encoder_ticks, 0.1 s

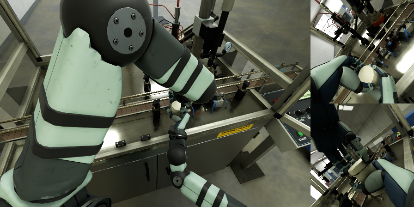R joints 43 -3 90 83 -60 36 -66, 528 181 134, 53 85 3, 85 -53 0, 21, tips 13 18 105, 17 58 106, 4 46 106, -10 46 102. L joints 148 -7 26 111 43 -14 46, 513 154 174, 0 -1 -100, -76 -65 1, 47, tips 13 -8 105, 18 -68 106, 3 -68 105, -10 -63 102. Torso joints 792. Camera 124 39 624, 58 33 -74, 49 -87 0
2539,2019,3070,2990,1365,2455,1301,21,13,18,105,17,58,106,4,46,106,-10,46,102,3729,1973,2345,3307,2533,1891,2566,47,13,-8,105,18,-68,106,3,-68,105,-10,-63,102,792

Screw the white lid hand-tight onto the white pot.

2547,2042,3071,3010,1402,2449,1327,8,14,34,102,17,49,104,4,43,104,-10,44,101,3748,2009,2333,3352,2479,1969,2475,32,17,-52,90,16,-40,99,4,-52,101,-10,-61,102,792
